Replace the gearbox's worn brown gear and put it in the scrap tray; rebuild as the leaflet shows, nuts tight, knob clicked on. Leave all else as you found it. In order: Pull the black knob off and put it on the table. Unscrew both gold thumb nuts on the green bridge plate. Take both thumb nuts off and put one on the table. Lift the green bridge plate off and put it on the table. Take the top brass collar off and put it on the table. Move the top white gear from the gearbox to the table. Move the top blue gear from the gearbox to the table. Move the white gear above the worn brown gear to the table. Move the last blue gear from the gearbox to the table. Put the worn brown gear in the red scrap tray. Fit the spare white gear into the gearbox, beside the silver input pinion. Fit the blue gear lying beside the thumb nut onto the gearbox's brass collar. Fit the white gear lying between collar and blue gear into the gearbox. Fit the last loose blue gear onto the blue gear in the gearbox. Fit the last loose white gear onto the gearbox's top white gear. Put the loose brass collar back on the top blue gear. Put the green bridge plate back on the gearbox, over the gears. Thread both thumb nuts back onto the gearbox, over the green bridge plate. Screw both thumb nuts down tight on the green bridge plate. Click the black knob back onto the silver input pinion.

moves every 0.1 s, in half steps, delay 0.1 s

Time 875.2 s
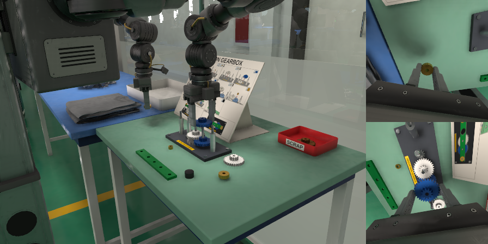C519 R514583476500600499585500552062e548484435 L461585537500600500515500401028e424487576

hold
R498506499
R500512500
R500514500
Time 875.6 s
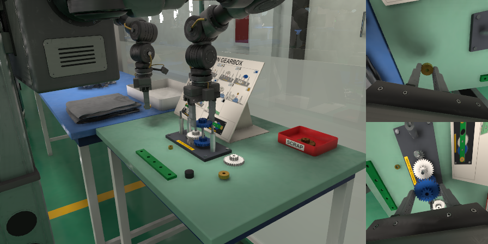C519 R514583477500600500585500552062e548485435 L461585537500600500515500401028e425487576

R501512498
R499508497
hold
hold
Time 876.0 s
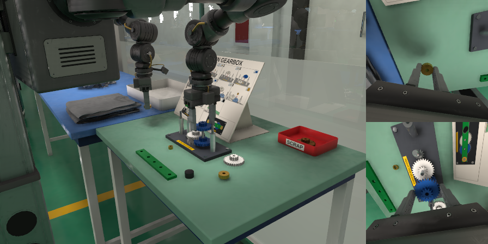C519 R515586476500600500585500552062e548487435 L461585537500600500515500401028e424487576

hold
R500518500
R500536500
R500536500
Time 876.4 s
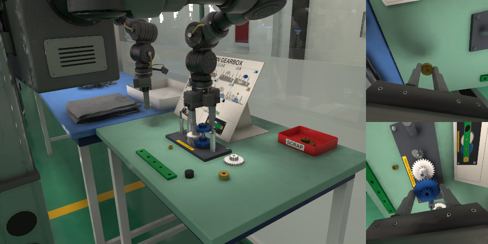C519 R514589476500600500585500552062e548488436 L461585537500600500515500401028e424487576

R500524500
R500516500
R500514500
hold
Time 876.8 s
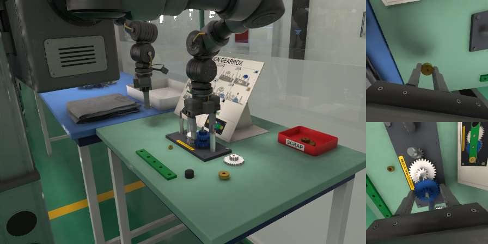C519 R515594477500600500585500552062e547493436 L461585537500600500515500401028e424487576

hold
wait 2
R500502500500502500515
hold
R500502500500500500500
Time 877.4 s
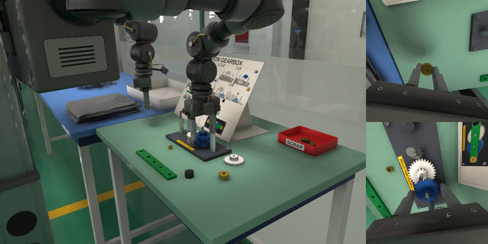C519 R515594477500600500586500552072e547493436 L461585537500600500515500401028e424487576

hold
hold
hold
R499480497
R499458497
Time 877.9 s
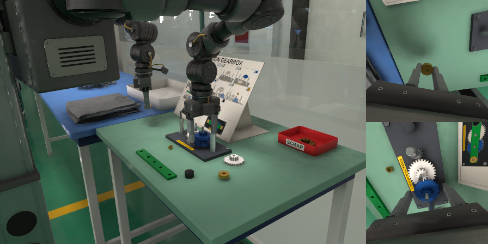C519 R514594476500600500586500552077e547494436 L461585537500600500515500401028e424487576

R500440500
R502436496
R521442477
R539456455
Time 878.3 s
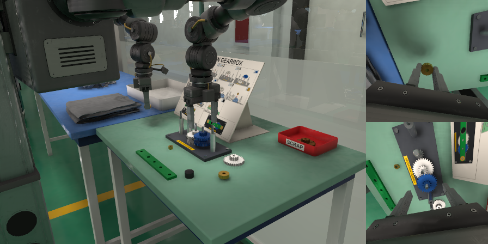C519 R515582476500600500586500552077e548486435 L461585537500600500515500401028e424487576

R556476437
R563494427500498500500e537482416
R563510427
R559526431
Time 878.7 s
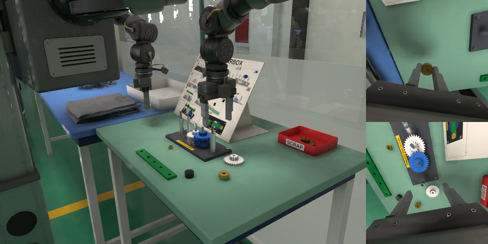C519 R527578462500600500585499553077e556480420 L461585537500600500515500401028e424487576

R544554446497498501500
R533574463
R517576480
R509564491
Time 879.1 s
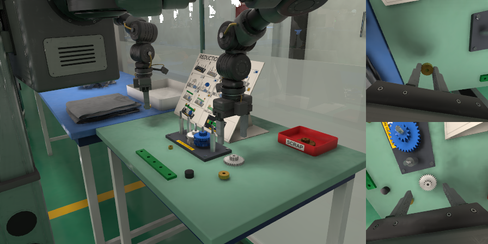C519 R536590452500600499585501553077e560486407 L461585537500600500515500401028e424487576

R502536496
hold
hold
hold
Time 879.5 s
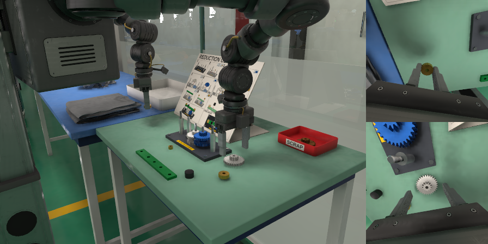C519 R536596451500600499585501553077e560493407 L461585537500600500515500401028e425487576

R499500502
R500516500
R498540499
R499548497
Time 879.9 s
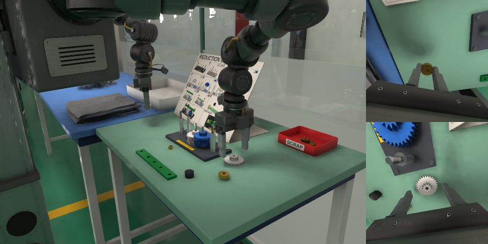C519 R536599451500600499585500553077e559494407 L461585537500600500515500401028e425487576

R501532498
R500514500
hold
hold
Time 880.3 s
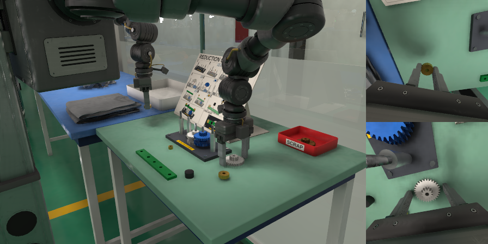C519 R536605451500600499585501553077e559499408 L461585537500600500515500401028e425487576

R501500498502500501460
R501500498502500501460
R500500500500500500460
R499500502500500500460
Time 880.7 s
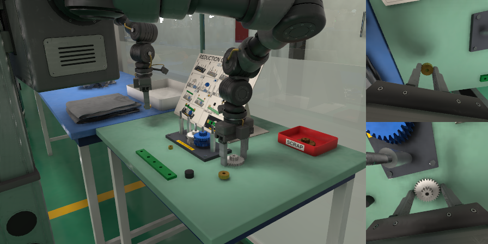C519 R536605451499600500585500553063e559499407 L461585537500600500515500401028e425487576

R500500500501500498490
R498500499500500500490
R498500499500500500490
hold
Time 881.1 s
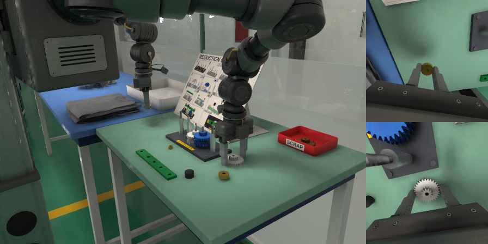C519 R536605451500600500585500553062e559499407 L461585537500600500515500401028e425487576

hold
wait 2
R500484500
R500464500
R499436502e506446501
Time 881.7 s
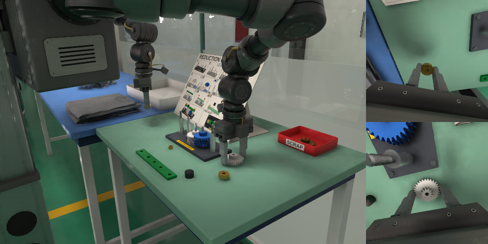C519 R536603451500600500585500553062e559498407 L461585537500600500515500401028e425487576

R495414504e505430503
R487400516e501426507
R476402528
R458426550
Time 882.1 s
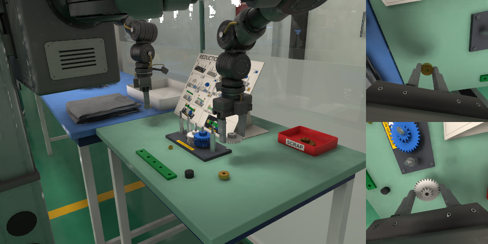C519 R534584453500600501585500553062e560486407 L461584537500600500515500401028e424487576

R443456570
R434478583
R432492586
R432502586
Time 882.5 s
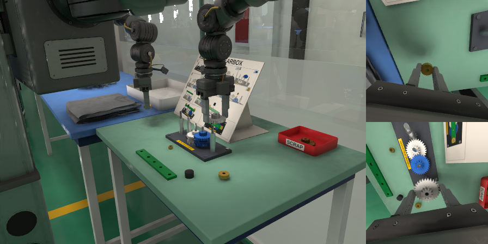C519 R522576468500600500585500553062e555479422 L461585537500600500515500401028e424487576

R434510583
R446530564
R464544542
R484534521
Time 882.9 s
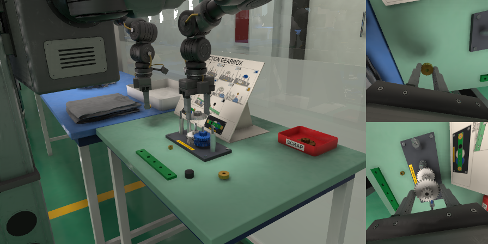C519 R510580484500600500585500553062e545482440 L461585537500600500515500401028e424487576

hold
hold
hold
R498504499
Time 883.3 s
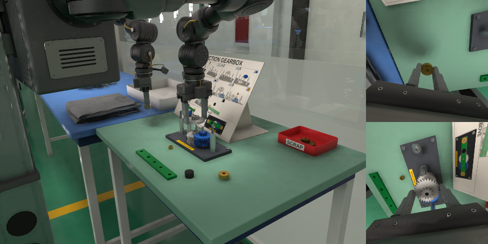C519 R509583485500600500585500553062e543486443 L461585537500600500515500401028e424487576

R500510500
R500514500
R501514498
hold
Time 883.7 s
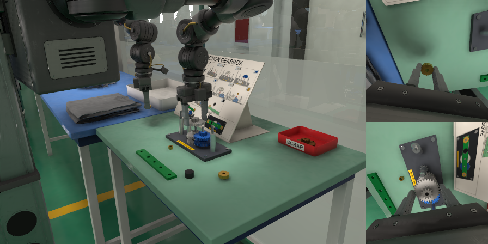C519 R509585485500600500585500553062e542487443 L461585537500600500515500401028e424487576

hold
hold
R500510500
R500520500e495508504
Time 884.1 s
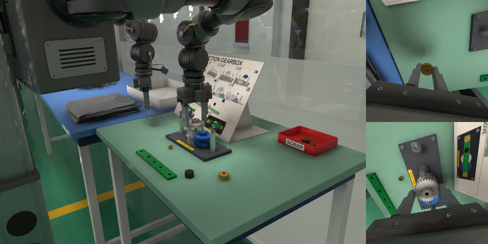C519 R509586485500600500585500553062e542488443 L461585537500600500515500401028e424487576

R500522500
R500518500
R498516499
R498514499
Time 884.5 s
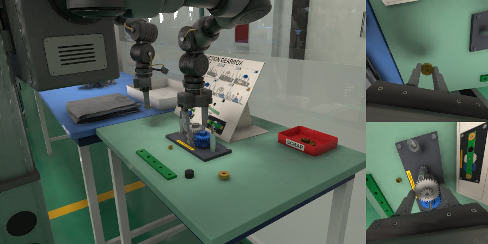C519 R509591485500600500585500553062e542490444 L461585537500600500515500401028e425487576

R500508500
hold
hold
R500502500500498500515
hold
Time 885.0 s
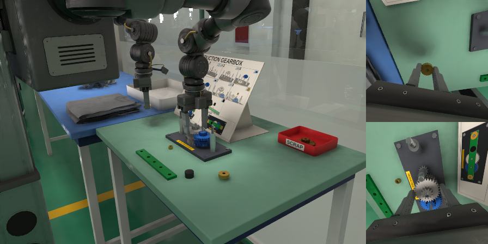C519 R509592485500600500585500553062e542492444 L461585537500600500515500401028e425487576

R500502500500500500500
hold
hold
hold
R500460500
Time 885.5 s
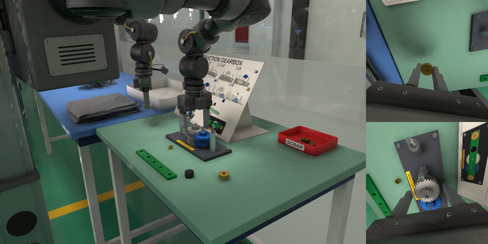C519 R509592485500600500584500554077e541492444 L461585537500600500515500401028e425487576

R496424498500500500460
R472424492500500500460
R446450483500500500460
R425488479498500499460
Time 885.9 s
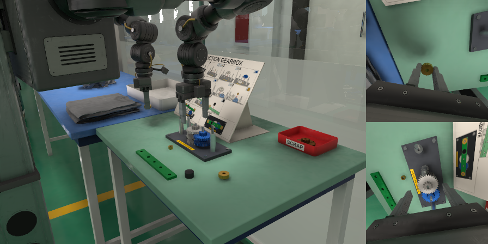C519 R507581485500600500584500554076e542484444 L461585537500600500515500401028e425487576

R421522479498500499468
R429554481
R445572485
R467574490
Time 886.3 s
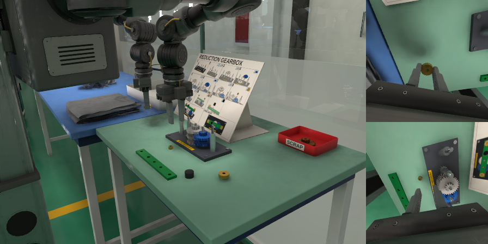C519 R491584481501600500584500554030e536488451 L461585537500600500515500401028e425487576

R485562494
R495536497
hold
hold
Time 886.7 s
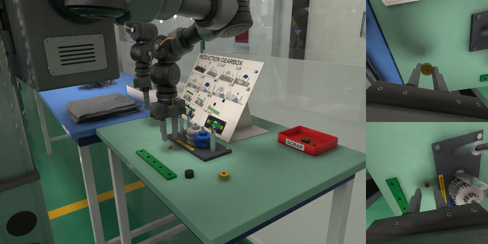C519 R487596479500600500584500554030e533499453 L461585537500600500515500401028e425487576

hold
R502526501
R502550501
R500544500
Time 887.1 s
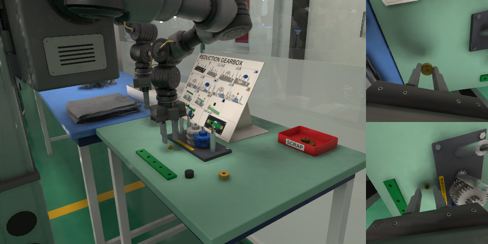C519 R487600479500600500584500554030e533501452 L461585537500600500515500401028e425487576

R500520500
R500506500
R498502499
hold
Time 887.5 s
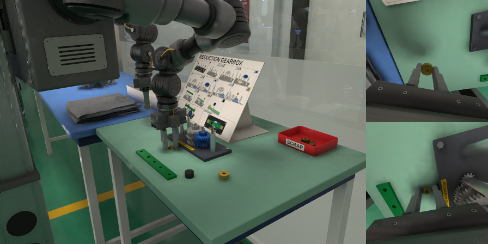C519 R487605479500600500584500554030e532505452 L461585537500600500515500401028e425487576

R500500500500500500470
hold
hold
hold
hold
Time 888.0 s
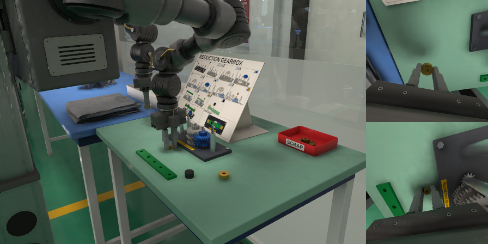C519 R487605479500600500584500554016e532505452 L461585537500600500515500401028e425487576

hold
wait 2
R498484499
R501466498
R503442499e510452503
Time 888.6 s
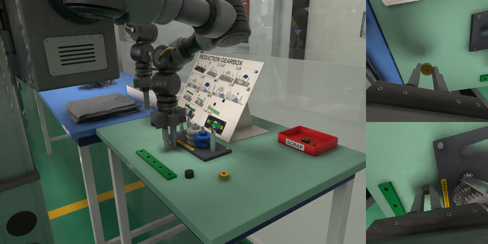C519 R486602479500600500584500554015e532505452 L461585537500600500515500401028e425487576

R507426499e516434499
R522416498
R539418495
R557432494
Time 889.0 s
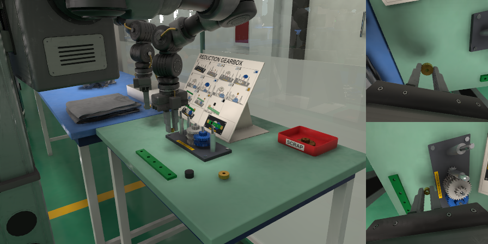C519 R490587479501600500584499554015e535492452 L461585537500600500515500401028e425487576

R574450492
R586474491
R588494492
R571518494
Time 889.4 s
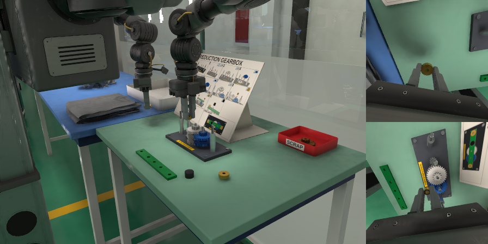C519 R506578477500600500584500554015e544482442 L461585537500600500515500401028e425487576

R547534496
R522528498
hold
hold
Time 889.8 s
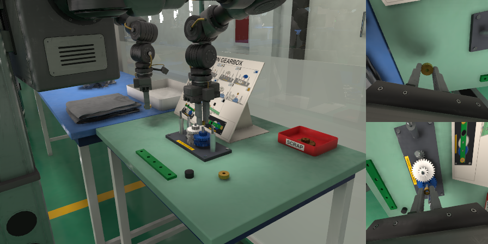C519 R515583477500600500584500554015e548485435 L461585537500600500515500401028e425487576

hold
R500506500
R500512500
R500514500
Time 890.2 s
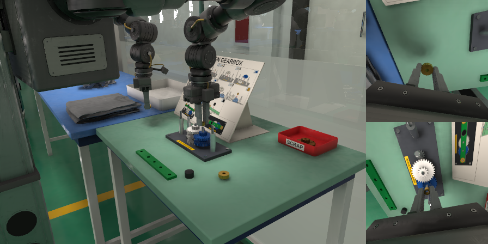C519 R514584477500600500584500554015e548486435 L461585537500600500515500401028e425487576

R498512499
R498508499
hold
hold
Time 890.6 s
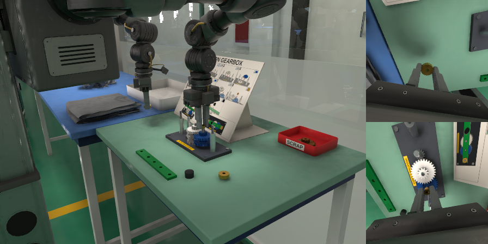C519 R514586477500600500584500554015e548488436 L461585537500600500515500401028e425487576

hold
R500508500
R500514500
R500516500
R500514500
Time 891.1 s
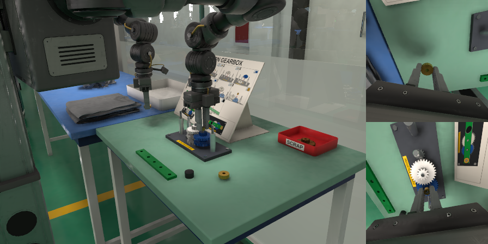C519 R514588477500600500584500554015e548489436 L461585537500600500515500401028e425487576

hold
hold
hold
R501502498500500500515
hold
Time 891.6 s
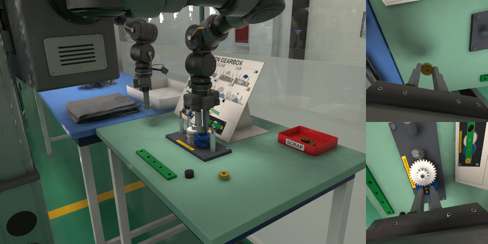C519 R514589477500600500584500554015e547490436 L461585537500600500515500401028e425487576

hold
hold
hold
hold
R500470500
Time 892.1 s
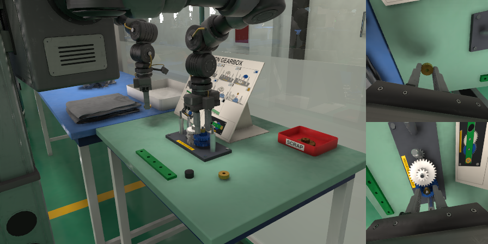C519 R514590477500600500584500554030e548490436 L461585537500600500515500401028e425487576

R495442497500500500515
R471440482e500452500
R443456463e496466507
R420484449e487494520
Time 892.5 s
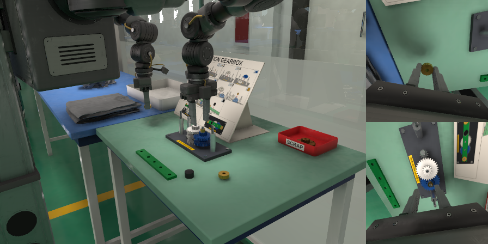C519 R510580474500600500584500554044e548484435 L461585537500600500515500401028e425487576

R412510445e482520531
R406526442499500502500e471532543
R408536443e459540553
R410542444e443536565
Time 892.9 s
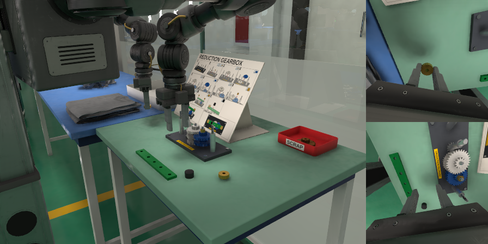C519 R492582462500600500584500554045e544486442 L461585537500600500515500401028e425487576

R417550447e434544565
R440558459e450556544
R464560474e471566516
R484540487
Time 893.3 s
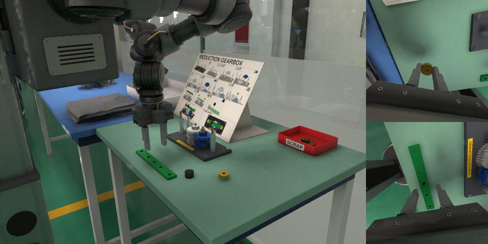C519 R477593453500600500584500554045e532496454 L461585537500600500515500401028e425487576

hold
hold
hold
R497526501
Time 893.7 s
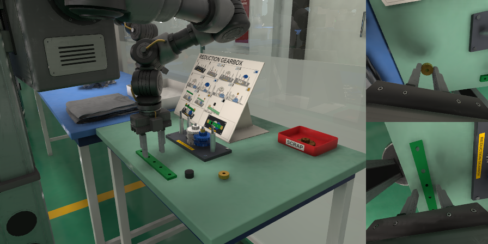C519 R476597452500600500584500554045e531501454 L461585537500600500515500401028e425487576

R500550500
R501544498
R503522499
R500508500
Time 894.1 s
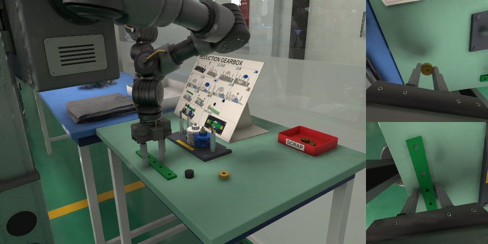C519 R475604452500600500584500554045e531508452 L461585537500600500515500401028e425487576

hold
hold
R500500500500500500460
R501500498500500500460
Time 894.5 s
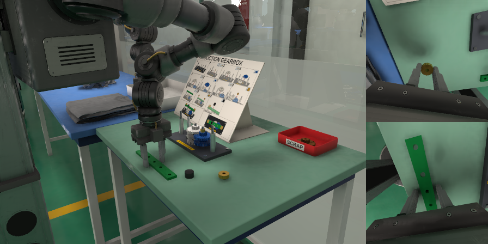C519 R475605452500600500584500554045e531509452 L461585537500600500515500401028e425487576

R501500498500500500460
R500500500500500500460
hold
hold
hold
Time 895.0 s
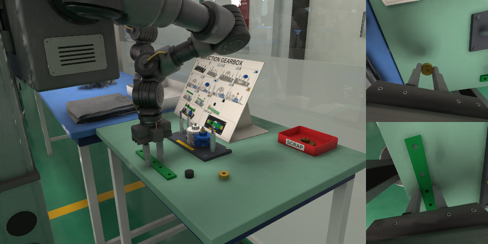C519 R475605452500600500584500554030e531509452 L461585537500600500515500401028e425487576

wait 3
R500484500
R500464500
R504438505
R511418510
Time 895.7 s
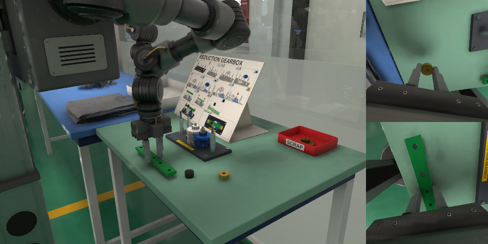C519 R476600452500600500584500554030e531506453 L461585537500600500515500401028e425487576

R528416528
R547426545e534410477
R560440558e537424468
R567452567e533440463
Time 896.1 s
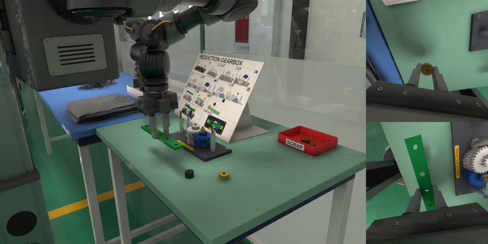C519 R483583459500600500584500554030e535489452 L461585537500600500515500401028e425487576

R569460570e527450467
R571462571
R570468573
R569482570
